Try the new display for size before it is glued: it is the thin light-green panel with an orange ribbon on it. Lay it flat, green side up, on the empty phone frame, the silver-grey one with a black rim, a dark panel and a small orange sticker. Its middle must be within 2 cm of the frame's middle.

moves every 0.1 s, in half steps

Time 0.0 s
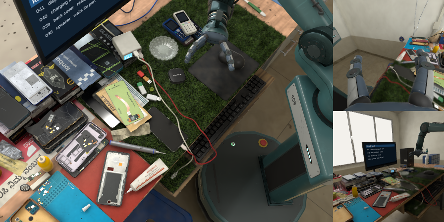C563 R546681380479507402402503521106t500437622i510562623m490562623e574625417

R502498498t500501500i500499500m500499500
R498498498504504498500t500509500i500491500m500491500
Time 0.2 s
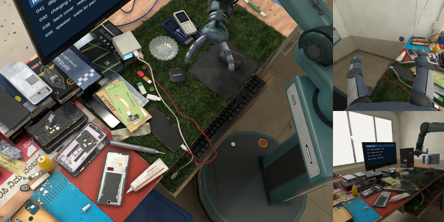C563 R546681380479507403402504521106t500437622i510561623m490561623e574625417

R492498497510508495500t500512500i500488500m500488500
R485498493517514491500t500511499i500489499m500489499
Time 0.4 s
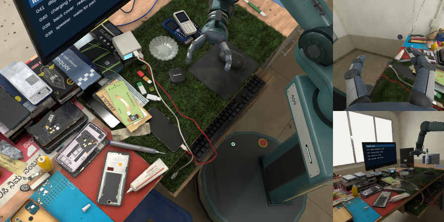C563 R545681380475512404403505525092t500446623i510552624m490552624e574623416

R479498492525522486500t500508499i500490499m500490499
R473498492533526483500t500507500i500496500m500496500
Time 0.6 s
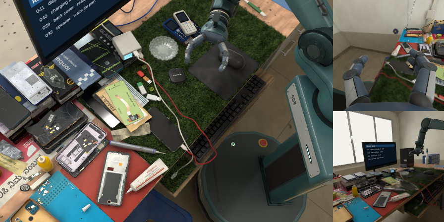C563 R542681379468523408406508535081t500451622i510547623m490547623e576617414

R471498490537528479500t500506500i500495500m500495500
R469498490536530477500t500499501i500496500m500496500
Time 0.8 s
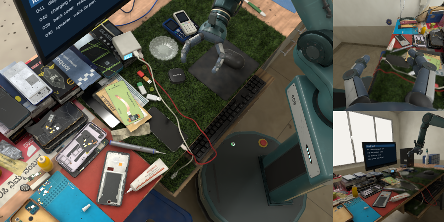C563 R538681379461539416412510546076t500454622i510545623m490545623e577609409

R467500490534532475500t500508501i500487500m500487500
R465500491532532475500t500501500i500498500m500498500
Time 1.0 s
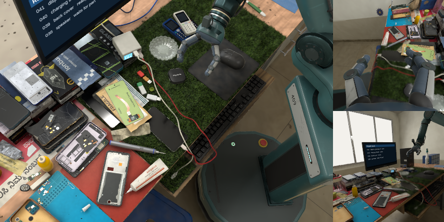C563 R534682378456552427419511557068t500456623i510539623m490539623e578602403

R465502489532532473500t500502499i500499500m500499500
R465504487530534472500t500499499i500504500m500504500
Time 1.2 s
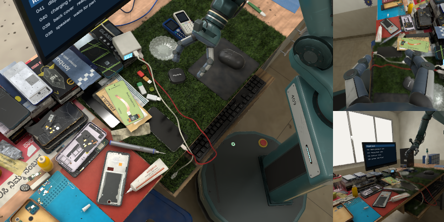C563 R530682377454565439428512568069t500456623i510540623m490540623e579597395

R463504487528536472500i500503500m500503500
R461506489526536472500
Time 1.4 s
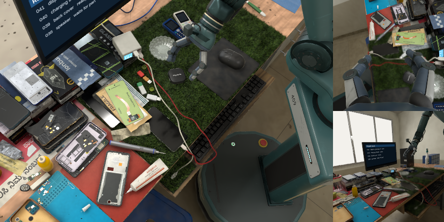C563 R526683376454575452439512578071t500456622i510542623m490542623e579594387

R461510489524538472500
R459512487522540472500
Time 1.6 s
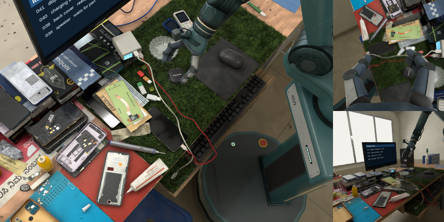C563 R522685376457583465452512587072t500456622i510542623m490542623e577592381

R455514487518542473500
R451516488514546477500
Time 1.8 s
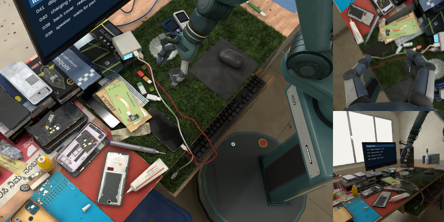C563 R516687375461589477467510594072t500456622i510543623m490543623e574592375

R449520488511550481500
R449524488507552485500
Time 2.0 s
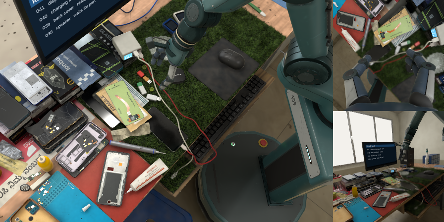C563 R511689374464592487486509599072t500456622i510543623m490543623e568593370

R449528488505552492500
R451532488504552500500
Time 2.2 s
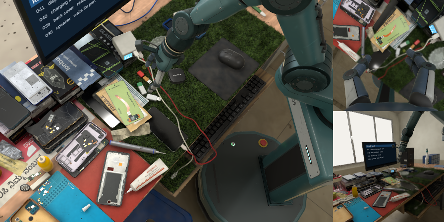C563 R505693373465593495505507600072t500456622i510543623m490543623e562595365

R455536489503554510500
R459538491505552516500
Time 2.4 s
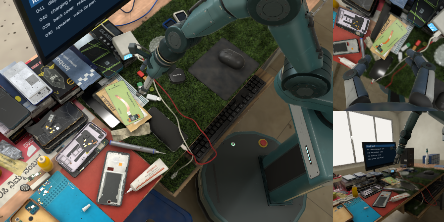C563 R499697372460592504524506597072t500456622i510543623m490543623e557598361

R463540491510550519500
R467542489514548521500
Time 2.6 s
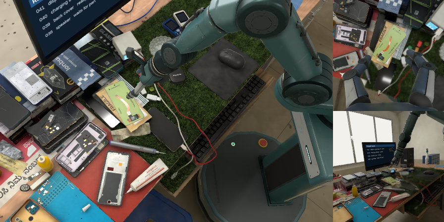C563 R495701371455588515541505591072t500456622i510543623m490543623e552602356

R473542492520546523500
R477542494524544520500
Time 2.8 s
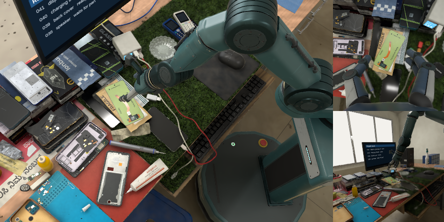C563 R491705370452583529555502584072t500456622i510543623m490543623e548606351

R482542495527544518500
R486542495527542512500
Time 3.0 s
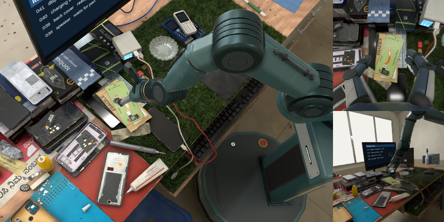C563 R489710369453576545567498574072t500456622i510543623m490543623e543613344

R490540497527540506500
R494534498522534502500
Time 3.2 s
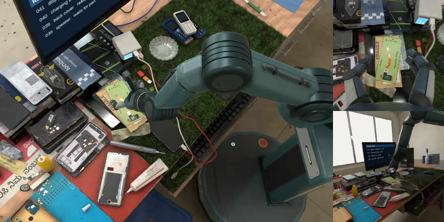C563 R487714369459571557577493564072t500456622i510543623m490543623e539621338

R498528500516526499500
R500522502510516497500
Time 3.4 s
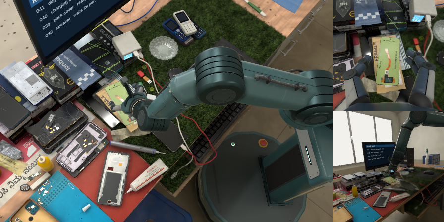C563 R487716369464568564582489556072t500456622i510543623m490543623e537627334

R502520502
R502514500500502500500
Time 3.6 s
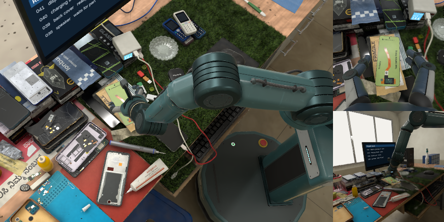C563 R487718369466567566583488555072t500456622i510543623m490543623e536630333

hold
hold
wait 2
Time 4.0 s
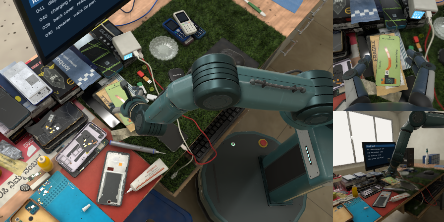C563 R487719369466568565583489555072t500456622i510543623m490543623e536631333

hold
R502498506
hold
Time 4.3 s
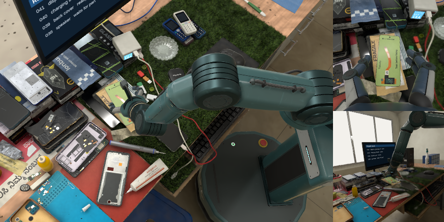C563 R487719369466568565583489555072t500456622i510543623m490543623e536630333

hold
R502500502
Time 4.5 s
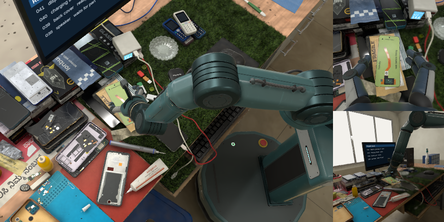C563 R487719369466568565583489555072t500456622i510543623m490543623e536630333

R502506504
R503514508
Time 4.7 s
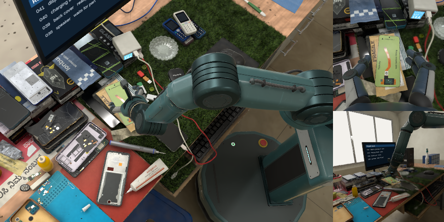C563 R487719369466568565583489555072t500456622i510543623m490543623e536631334

R503524512
R503530512
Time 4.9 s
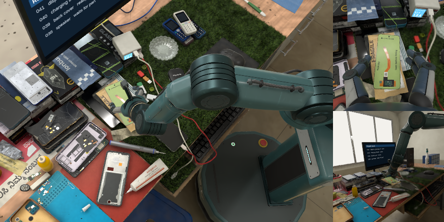C563 R487722370466568565583489555072t500456622i510543623m490543623e535633334

R503532508
R500530506
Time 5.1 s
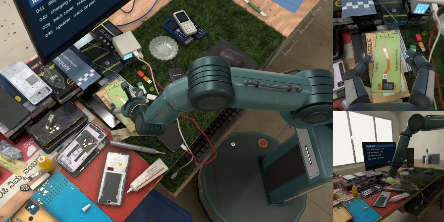C563 R487725371466568565583489555072t500456622i510543623m490543623e534636335

R500522504
R502514502
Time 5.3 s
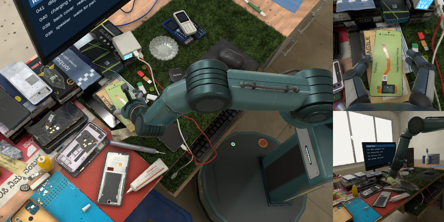C563 R487728372466567565583489555072t500456622i510543623m490543623e534639335

R504508502
R502504502
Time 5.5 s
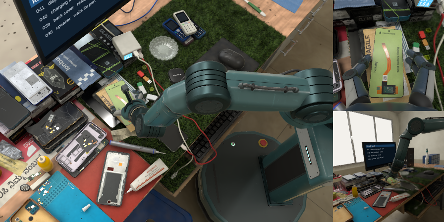C563 R487729372466567565583489555072t500456622i510543623m490543623e534640335

hold
hold
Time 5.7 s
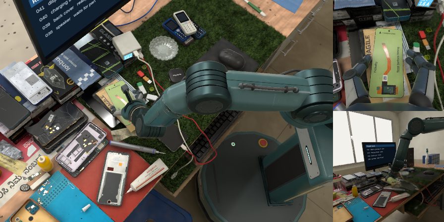C563 R487729371466567565583489555072t500456622i510543623m490543623e534640335

Rt500505500i500496500m500496500
R502498502t500513500i500488500m500488500
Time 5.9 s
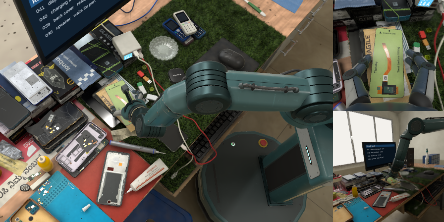C563 R487729371465567565583489555068t500458622i510541623m490541623e534640335

hold
Ri500488500m500488500
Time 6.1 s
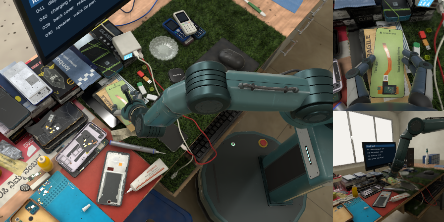C563 R487729371466568565583489555052t500467622i510533623m490533623e534640335

Rt500504500i500495500m500499500
Rt500499500i500499500
Rt500503499i500499499m500497499
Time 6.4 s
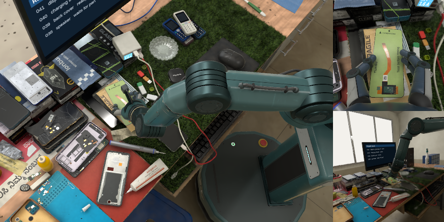C563 R487729371466568565583489555050t500467622i510529623m490533623e534640335

Rt500508499i500495499m500493499
Rt500510499i500493499m500491499
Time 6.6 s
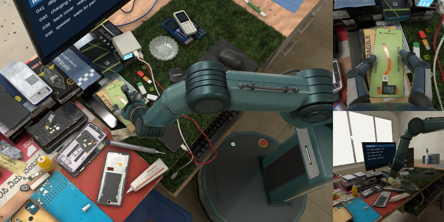C563 R487729371466568565583489555048t500468622i510527623m490534623e534640335

hold
hold
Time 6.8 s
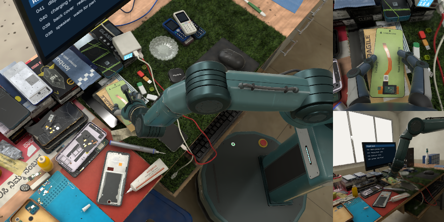C563 R487729371466568565583489555045t500469622i510523622m490535624e534640335

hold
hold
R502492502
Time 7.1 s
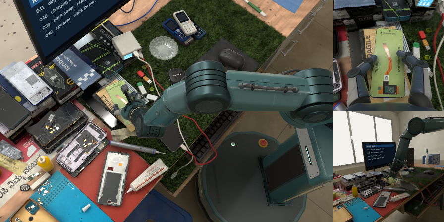C563 R487729371466568565583489555045t500469622i510523622m490535624e534640335

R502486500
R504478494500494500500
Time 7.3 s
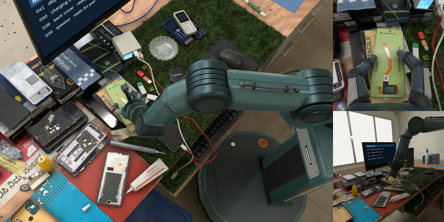C563 R487727371466568565583489555045t500469622i510523622m490535624e534639335

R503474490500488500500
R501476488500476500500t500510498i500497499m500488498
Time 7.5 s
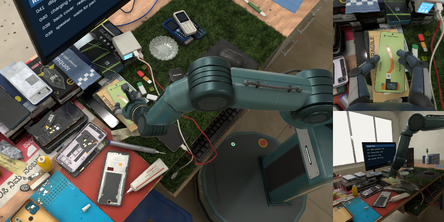C563 R487724369462567563579489560034t500476621i510523622m490526623e535635335

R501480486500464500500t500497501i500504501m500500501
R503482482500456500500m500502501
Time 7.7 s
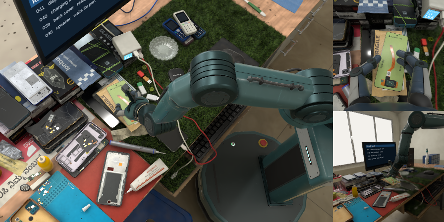C563 R487722367453567557569488571033t500476622i510523622m490524623e535632336

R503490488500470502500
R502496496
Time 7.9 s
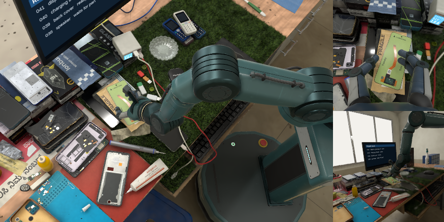C563 R487722366447567552562489577039t500473622i510526623m490526623e536629337

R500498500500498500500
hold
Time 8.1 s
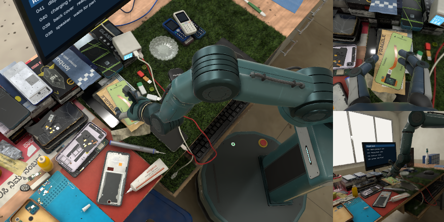C563 R487722366447567552562488578039t500472622i510526623m490526623e536629337

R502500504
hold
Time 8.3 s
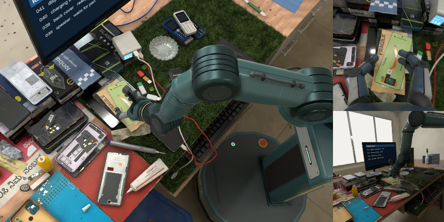C563 R487722366447567552562488578039t500472622i510526623m490526623e536629337

hold
R502492504500506500500t500499500i500501500m500502500
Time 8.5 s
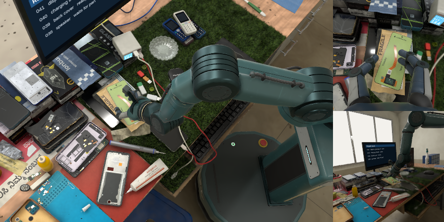C563 R487722366448567552562488577039t500472622i510526623m490526623e536629337

R503484508500514500500t500490500i500510500m500510500
R505482516500522500500t500484500i500516500m500516500
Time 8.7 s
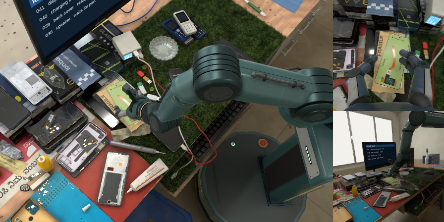C563 R487720367451567556567488573049t500468623i510531623m490531623e536628336

R508484523500526500500
R510492523498526500500
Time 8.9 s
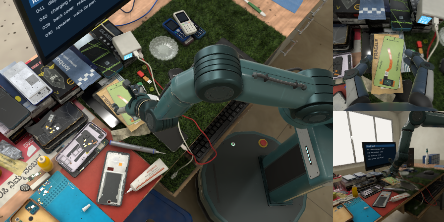C563 R488718370457567560574489566067t500458623i510540623m490540623e536628336

R508498519498524500500
R505502512500518500500
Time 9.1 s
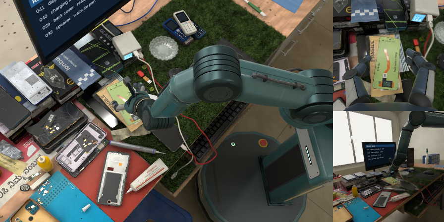C563 R488719371462568563579489560071t500457623i510542623m490542623e536628336

R504502506500512500500i500501500
hold
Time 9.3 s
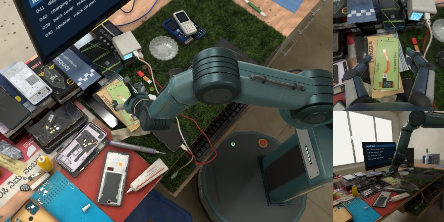C563 R489719372464568564581489557071t500457623i510542623m490542623e536629336

R502500504
hold
hold
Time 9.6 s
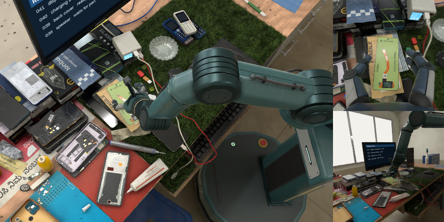C563 R489719372464568564581489557071t500457623i510542623m490542623e536629336

R502510502
R502522502
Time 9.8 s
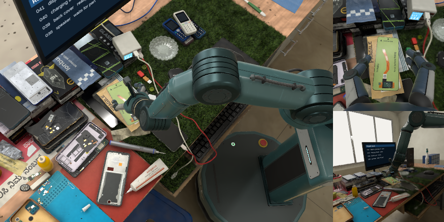C563 R489720372464568564581489557071t500457623i510542623m490542623e536630336

R502534502
R502540502
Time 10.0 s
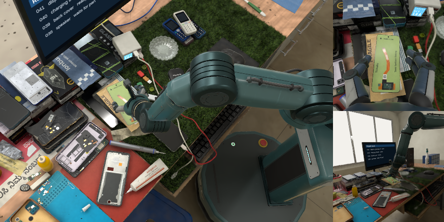C563 R489724372464568565582489557071t500457623i510542623m490542623e535634336

R500532502500500502500
R502520502
